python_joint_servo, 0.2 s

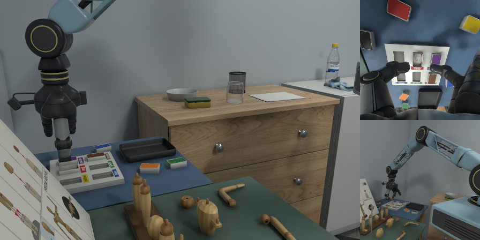R joints 5 58 9 73 -14 48 71, 893 -1 64, 3 -4 -100, 47 -88 5, 45, tips 0 -35 158, 30 125 156, 0 33 160, -30 125 156. Torso joints 480. Base. Camera 540 679 349, 9 -96 -28, -100 -9 -1
arm.servo_j([0.080, 1.019, 0.164, 1.268, -0.243, 0.844, 1.241])
arm.gripper.move(0.045)
arm.move_thumb(0.000, -0.035, 0.158)
arm.move_index(0.030, 0.125, 0.156)
arm.move_middle(0.000, 0.033, 0.160)
arm.move_ring(-0.030, 0.125, 0.156)
torso.move(0.480)
base.move(0.000, 0.000, 0.000)

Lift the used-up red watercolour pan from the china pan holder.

arm.servo_j([0.078, 1.026, 0.158, 1.276, -0.242, 0.829, 1.250])
arm.gripper.move(0.040)
arm.move_thumb(0.000, -0.032, 0.158)
arm.move_index(0.030, 0.125, 0.157)
arm.move_middle(0.000, 0.028, 0.160)
